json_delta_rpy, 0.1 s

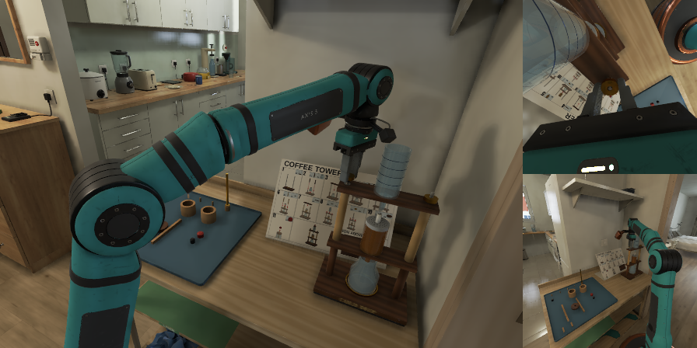R 426 -566 367, 0 1 -100, -64 77 0, 29. Base. Camera -217 -338 676, 90 -1 -44, 1 -100 4

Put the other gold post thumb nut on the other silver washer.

{"arm": {"position": {"x": -0.1, "y": 0.0, "z": -1.1}, "grip": 0.17}}
